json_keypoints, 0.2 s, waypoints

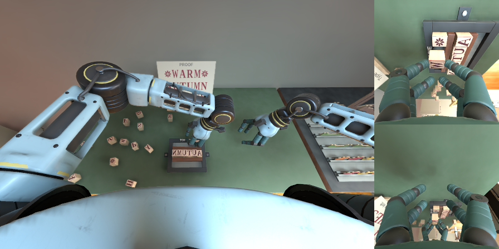R 343 -256 91, -2 39 -92, -100 -7 0, 38, tips 19 -27 131, 19 27 131, -19 28 131, -19 -28 131. L 338 -19 87, 0 39 -92, -100 -1 0, 25, tips 19 21 131, 19 -21 131, -19 -11 128, -19 12 129. Base. Head 0 60. Camera 119 -3 586, 50 0 -87, 0 -100 0
{"right": {"points": [345.6, -302.7, 201.7, 371.8, -254.1, 91.2, 313.5, -258.0, 91.1], "thumb": [18.6, -27.3, 131.5], "index": [18.6, 27.3, 130.8], "middle": [-18.6, 27.7, 130.9], "ring": [-18.6, -27.7, 130.9]}, "left": {"points": [338.1, -65.6, 197.2, 315.4, -19.2, 86.5, 360.9, -18.9, 86.6], "thumb": [18.6, 21.1, 131.0], "index": [18.6, -20.5, 131.3], "middle": [-18.6, -11.2, 128.3], "ring": [-18.6, 11.9, 128.8]}, "base": [0.0, 0.0, 0.000], "head": [-0.001, 1.050]}

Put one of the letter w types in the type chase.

{"right": {"points": [345.7, -302.3, 201.8, 372.0, -253.7, 91.3, 313.5, -257.6, 91.2], "index": [18.6, 27.5, 130.7], "middle": [-18.6, 27.1, 131.2], "ring": [-18.6, -27.0, 131.2]}, "left": {"points": [335.0, -67.5, 181.2, 319.5, -20.0, 71.0, 350.5, -19.8, 71.1], "thumb": [18.6, 15.8, 129.8], "index": [18.6, -11.7, 129.0], "middle": [-18.6, -11.1, 129.1], "ring": [-18.6, 11.8, 128.8]}, "base": [0.0, -0.1, 0.000], "head": [0.001, 1.049]}
